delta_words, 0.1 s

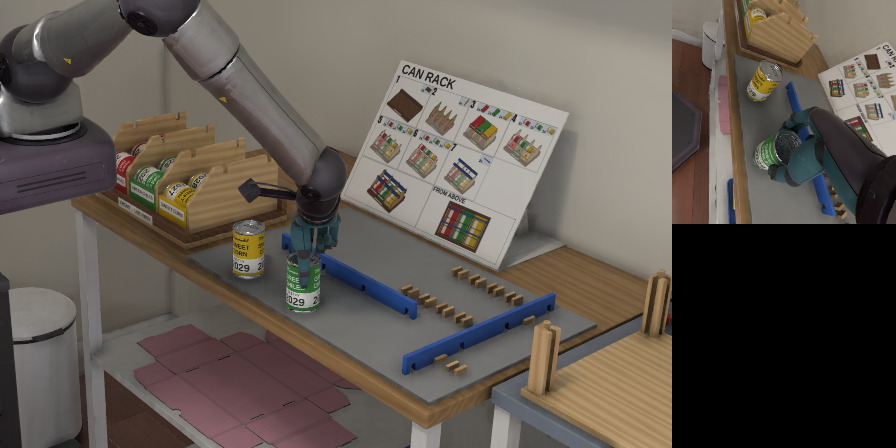R -24 770 1602, 0 100 0, -6 0 100, 49, tips 16 14 124, 24 78 126, 7 78 126, -10 41 64, -21 39 58. Base. Camera 1662, 1 39 92, 100 -4 0

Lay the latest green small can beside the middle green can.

R right 1 up 15 tipaway 0 close 16t501519497i499492499m499491498r500500497l501500498 B500500500
